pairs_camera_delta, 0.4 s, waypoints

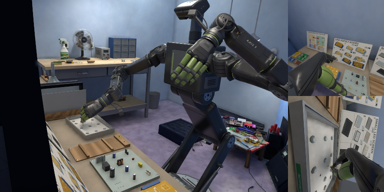R -326 130 1163, -72 53 45, -38 25 -89, 0, tips 15 37 124, 16 55 125, 7 45 64, -10 41 58, -22 41 52. L 107 -70 693, -57 73 37, 25 -27 93, 96, tips 15 12 123, 21 -106 124, 4 -106 125, -13 -107 122, -28 -104 102. Base. Camera 513, 5 -96 -29

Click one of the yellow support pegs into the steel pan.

R: position x=+0 y=+8 z=+2 grip=+1 thumb thumb_x=+1 thumb_y=+6 thumb_z=-2 index index_x=+1 index_y=-6 index_z=-2 middle middle_x=+0 middle_y=+0 middle_z=+0 ring ring_x=-1 ring_y=+0 ring_z=+1 little little_x=+0 little_y=+0 little_z=+0 | L: position x=+0 y=+0 z=+0 | base forward=+0 left=+0 turn_left=+0.0
